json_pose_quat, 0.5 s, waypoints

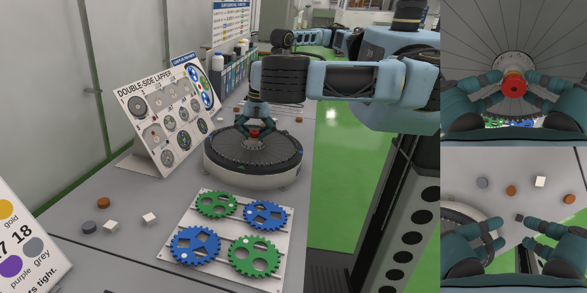R 342 -311 153, 0 1 -100, -72 -69 0, 26, tips 19 -21 109, 19 21 109, -19 21 109, -19 -21 109. L 403 -25 88, 0 0 -100, -100 -7 0, 28, tips 19 22 109, 19 -22 109, -19 -22 109, -19 22 109. Base. Camera 376 834 503, 14 -87 -47, -98 -17 3
{"right": {"position": [0.342, -0.311, 0.153], "rotation": [0.002, -0.919, 0.394, 0.001], "gripper": 0.026, "thumb": [0.019, -0.021, 0.109], "index": [0.019, 0.021, 0.109], "middle": [-0.019, 0.021, 0.109], "ring": [-0.019, -0.021, 0.109]}, "left": {"position": [0.403, -0.025, 0.088], "rotation": [0.002, -0.730, 0.684, 0.000], "gripper": 0.028, "thumb": [0.019, 0.022, 0.109], "index": [0.019, -0.022, 0.109], "middle": [-0.019, -0.022, 0.109], "ring": [-0.019, 0.022, 0.109]}, "base": [0.000, 0.000, 0.000]}

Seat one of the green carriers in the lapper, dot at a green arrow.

{"right": {"position": [0.342, -0.310, 0.153], "middle": [-0.019, 0.020, 0.109]}, "left": {"position": [0.405, -0.017, 0.124], "rotation": [0.002, -0.744, 0.668, 0.000], "gripper": 0.029, "thumb": [0.019, 0.024, 0.110], "index": [0.019, -0.024, 0.110], "middle": [-0.019, -0.024, 0.110], "ring": [-0.019, 0.024, 0.110]}}
